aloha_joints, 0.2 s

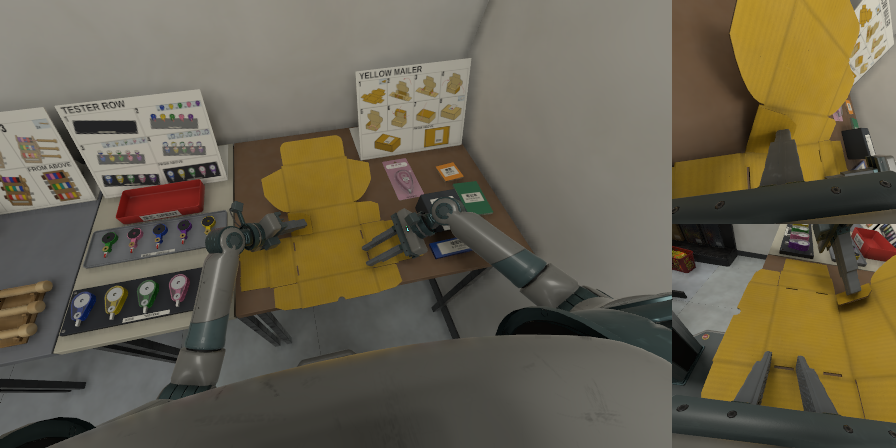R joints 6 41 -26 102 82 -69 -72, 443 -186 20, 1 72 -69, 100 -1 0, 40. L joints 6 5 -16 101 43 -64 25, 575 -3 51, 42 -69 -58, 0 -64 76, 0. Torso joints 902. Base. Head -12 58. Camera 119 -15 763, 52 -11 -85, -21 -98 0
[0.102, 0.090, -0.272, 1.764, 0.758, -1.123, 0.440, 0.00, 0.099, 0.708, -0.453, 1.772, 1.435, -1.198, -1.258, 0.31, 0.902, 0.000, 0.000, 0.000, -0.210, 1.013]

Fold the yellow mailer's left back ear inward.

[0.095, 0.149, -0.247, 1.837, 0.840, -1.231, 0.461, 0.00, 0.098, 0.703, -0.466, 1.763, 1.405, -1.194, -1.254, 0.31, 0.901, 0.000, 0.000, 0.000, -0.210, 1.012]
